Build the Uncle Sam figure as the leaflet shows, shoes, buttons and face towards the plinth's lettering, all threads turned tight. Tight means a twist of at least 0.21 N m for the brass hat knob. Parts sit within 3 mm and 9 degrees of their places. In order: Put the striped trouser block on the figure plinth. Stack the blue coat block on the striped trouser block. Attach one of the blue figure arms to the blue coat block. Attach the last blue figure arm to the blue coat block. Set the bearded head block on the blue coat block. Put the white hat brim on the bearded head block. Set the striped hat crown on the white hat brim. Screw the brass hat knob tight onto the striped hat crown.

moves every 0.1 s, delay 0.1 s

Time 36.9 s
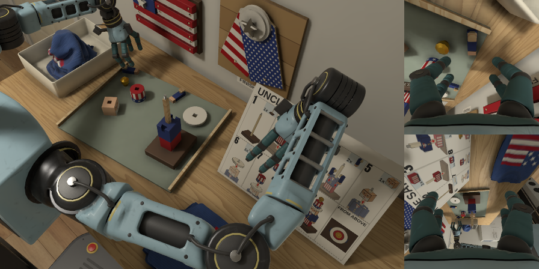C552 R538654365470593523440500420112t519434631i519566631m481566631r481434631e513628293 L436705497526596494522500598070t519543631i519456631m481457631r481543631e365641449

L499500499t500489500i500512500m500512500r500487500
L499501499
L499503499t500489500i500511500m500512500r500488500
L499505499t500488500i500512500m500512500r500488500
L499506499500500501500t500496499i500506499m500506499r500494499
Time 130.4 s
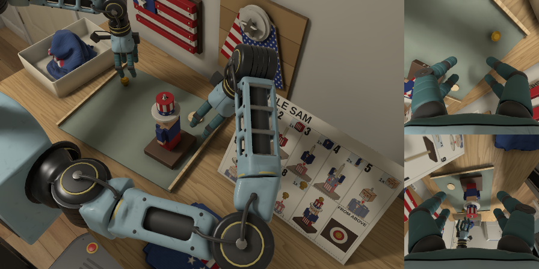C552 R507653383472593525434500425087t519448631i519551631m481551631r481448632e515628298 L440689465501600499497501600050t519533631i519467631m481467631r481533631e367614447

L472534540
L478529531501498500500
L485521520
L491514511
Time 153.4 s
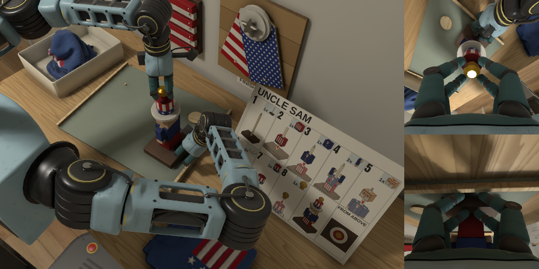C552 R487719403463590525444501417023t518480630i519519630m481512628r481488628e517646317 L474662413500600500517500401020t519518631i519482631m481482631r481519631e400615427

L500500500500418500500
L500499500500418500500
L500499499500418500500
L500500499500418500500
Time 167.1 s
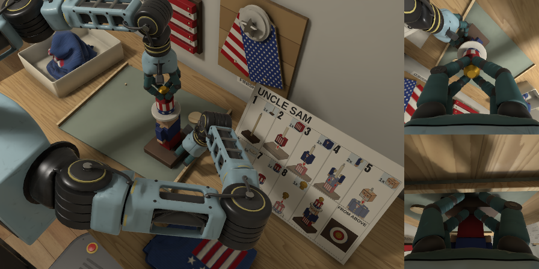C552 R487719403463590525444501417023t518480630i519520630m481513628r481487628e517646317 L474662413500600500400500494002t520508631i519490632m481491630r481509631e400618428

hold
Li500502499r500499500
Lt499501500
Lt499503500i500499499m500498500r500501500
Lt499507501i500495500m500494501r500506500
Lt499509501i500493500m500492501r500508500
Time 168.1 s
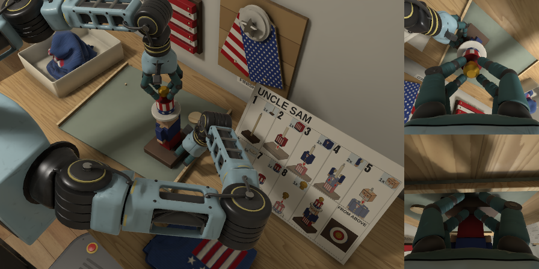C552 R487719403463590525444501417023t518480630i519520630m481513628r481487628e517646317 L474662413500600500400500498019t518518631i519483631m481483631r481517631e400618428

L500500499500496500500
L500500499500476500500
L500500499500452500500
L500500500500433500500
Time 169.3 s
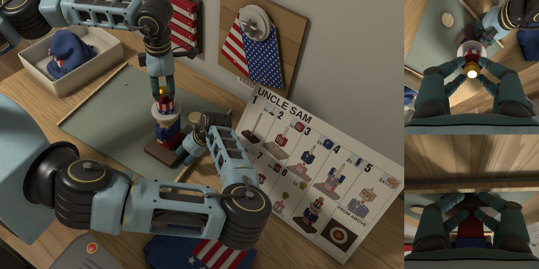C552 R487719403463590525444501417023t518480630i519520630m481513628r481487628e517646317 L474662413500600500526500403021t518519631i519481631m481482631r481518631e400615427

L500500500500418500500
L500500500500418500500
L500499500500418500500
L500500500500418500500
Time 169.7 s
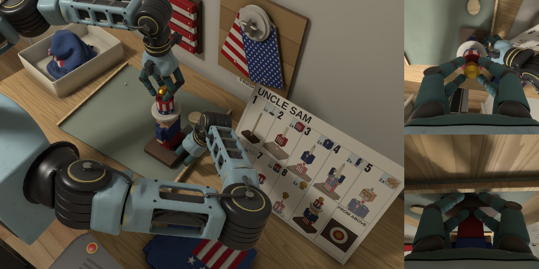C552 R487719403463590525444501417023t518480630i519520630m481513628r481487628e517646317 L474662413500600500591500459021t518519631i519481631m481482631r481518631e399613427

L500500499500418500500
L500500500500418500500e500490496
L500500500500418500500
L500500500500418500500
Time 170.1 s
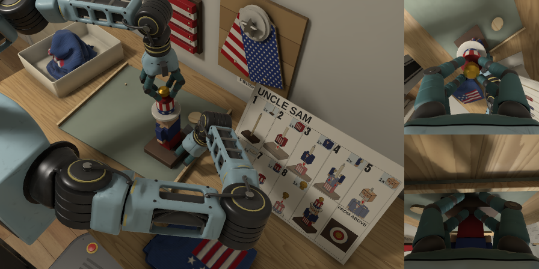C552 R487719403463590525444501417023t518480630i519520630m481513628r481487628e517646317 L474662413500600500590500544021t518519631i519481631m481482631r481518631e399611426

L500500500500418500500
L500500499500418500500
L500500499500418500500
L500500500500418500500
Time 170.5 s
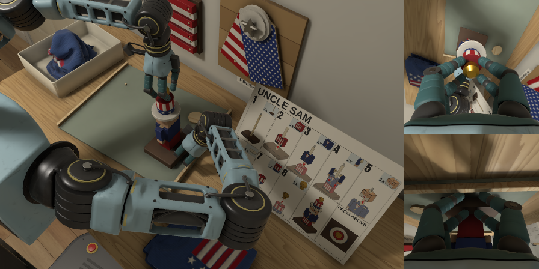C552 R487719403463590525444501417023t518480630i519520630m481513628r481487628e517646317 L474662413500600500533500594021t518519631i519481631m481482631r481518631e399608425

L500500500500418500500
L500500500500418500500
L500500500500422500500
L500499500500443499500
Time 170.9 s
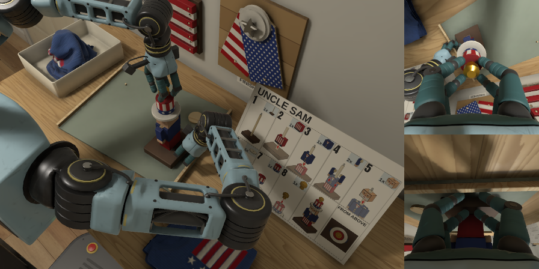C552 R487719403463590525444501417023t518480630i519520630m481513628r481487628e517646317 L474662413500600500439499579021t518519631i519481631m481482631r481518631e399605423

L500500500500467500500
L499500500500486500500
hold
hold
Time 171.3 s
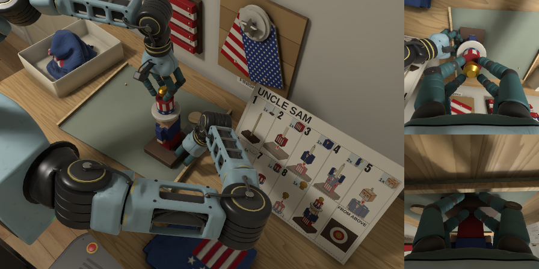C552 R487719403463590525444501417023t518480630i519520630m481513628r481487628e517646317 L474662413500600500413500550021t518519631i519481631m481482631r481518631e399603422

hold
Lt500495500i500506500m500504500r500495500
L501501500
Lt500494500m500504500r500495500
L500501500500504500500t500494500i500506500m500504500r500495500
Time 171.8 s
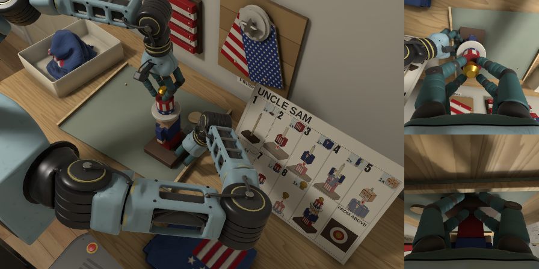C552 R487719403463590525444501417023t518480630i519520630m481513628r481487628e517646317 L474662413500600500413500550017t518516631i519484631m481483631r481516631e399603422

L500500500500523500500i500501500m500504500r500496500
L500500500500545500500t500500499m500504500
L500500500500562500500t500494497i500510496m500507497r500492497
L500500500500571500500t500486493i500523489m500519491r500480490
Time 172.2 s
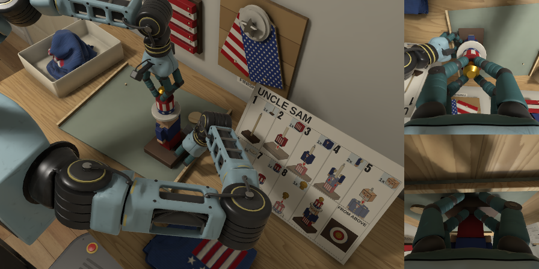C552 R487719403463590525444501417023t518480630i519520630m481513628r481487628e517646317 L474663413500600500424500565008t519511631i519487632m481488631r481511631e399604423

L500500500500574500500t500480490i500531482m500526484r500472483
L500499500500576500500t500484492i500527485m500523487r500476486
L500499500500576500500t499488494i500522488m500519490r500480489
L500499500500576500500t499492496i500519490m500515492r500483491
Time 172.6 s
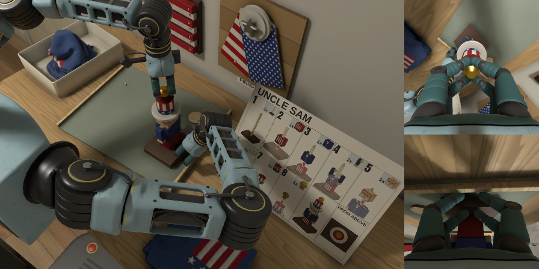C552 R487719403463590525444501417023t518480630i519520630m481513628r481487628e517646317 L474663413500600500491500600000t520504628i519492630m481493629r481507630e399607425

L500499500500576500500t499494498i500516492m500512494r500486493
L500499500500576500500t499495498i500514493m500510495r500488494
L500499500501576500500t499496498i500512494m500509496r500489495
L500499500501576500500t499497499i500511495m500507497r500491496
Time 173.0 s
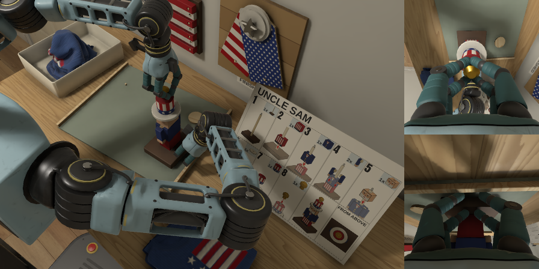C552 R487719403463590525444501417023t518480630i519520630m481513628r481487628e517646317 L474663413500600500559500581000t520504629i519492630m481492629r481507630e399610426

L500499500501576500500t499498500i500509497m500506498r500493497
L500499500500576500500t499499500i500508497m500505498
L500499500500577500500i500508497m500504498r500494498
L500499501500577501500t499501500i500506498m500503499r500496499
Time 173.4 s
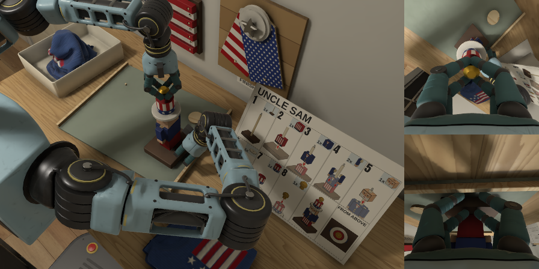C552 R487719403463590525444501417024t518480630i519520630m481513628r481487628e517646317 L474663413500600500600500502000t520505629i519491631m481491630r481508630e399612427

L500499500500577500500i500504498m500501499r500497499
L500499500500576500500t499502501i500503499m500501500r500498499
L500500500500576500500i500502499m500499500r500498499
L500500500500576500500t499502501r500499499
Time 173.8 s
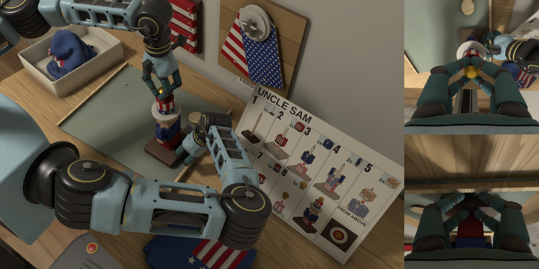C552 R487719403463590525444501417024t518480630i519520630m481513628r481487628e517646317 L474663413500600500569500428000t520506630i519491631m481491630r481509631e400614427

L500500500500576500500i500501499
L500500500500576500500m500499501r500499500
L500500500500576500500t499502501
L500500499500577500500
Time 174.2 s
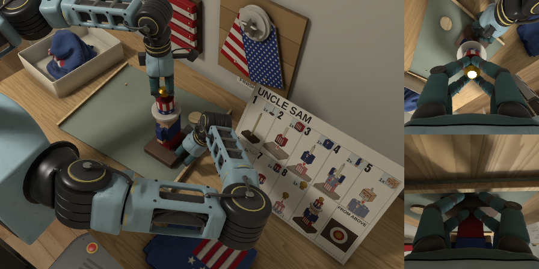C552 R487719403463590525444501417024t518480630i519520630m481513628r481487628e517646317 L474663413500600500494500400000t520506630i519491631m481490630r481510631e400616428

L500500499500577501500r500498499
L499500500500577500500
L500500500500576500500t499500500
L499500500500572500500
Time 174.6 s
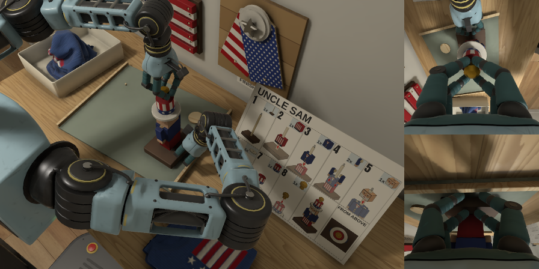C552 R487719403463590525444501417024t518480630i519520630m481513628r481487628e517646317 L474663413500600500423500436001t520507631i519490631m481490631r481510631e400617428

L499500500500553500500
L499500500500531500500
L500500500500514500500i500503500m500499500
hold
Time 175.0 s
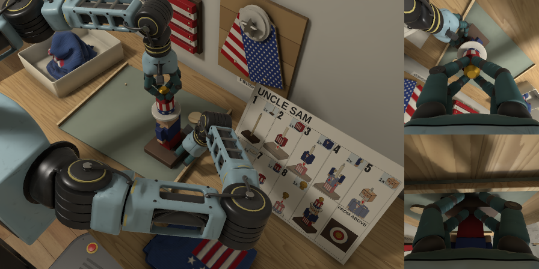C552 R487719403463589525444501417024t518480630i519520630m481513628r481487628e517646317 L474663413500600500400500494001t520507630i519489631m481490631r481511631e400618428

hold
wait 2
Lt499501501i500502499r500498500
Lt499506501i500497499m500496500r500503500
Lt499515501i500489500m500489500r500511500
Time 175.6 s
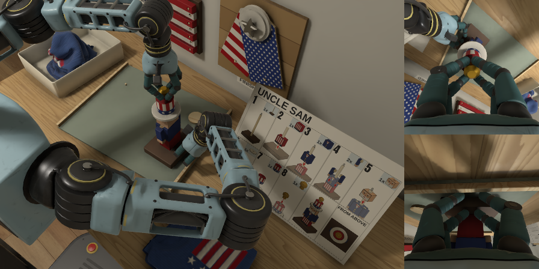C552 R487719403463590525444501417024t518480630i519520630m481513628r481487628e517646317 L474663413500600500400500499001t520507631i519490632m481488631r481511631e400618428

Lt499519500i500483499m500485500r500516499
Lt499516500i500485500m500487500r500514500
hold
hold
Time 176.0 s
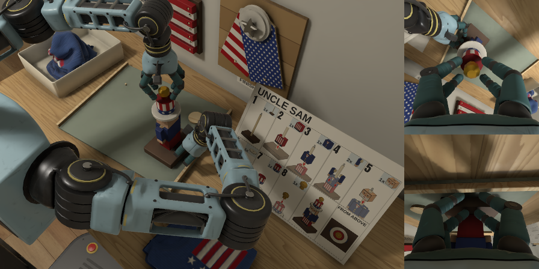C552 R487719403463590525444501417024t518480630i519520630m481513628r481487628e517646317 L474663413500600500400500499035t518526631i519475631m481475631r481525631e400618428

Lt500501500r500502500
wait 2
L500500500500496500500
L500500500500475500500
L500500500500451500500
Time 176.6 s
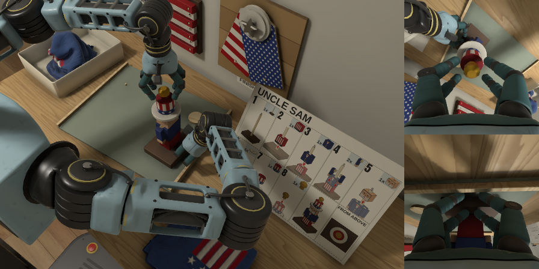C552 R487719403463590525444501417024t518480630i519520630m481513628r481487628e517646317 L474663413500600500400500498040t518528631i519472631m481472631r481528631e400618428

L500500500500431500500
L500500500500422500500
L499500500500418500500e499492499
L499500499500417500500
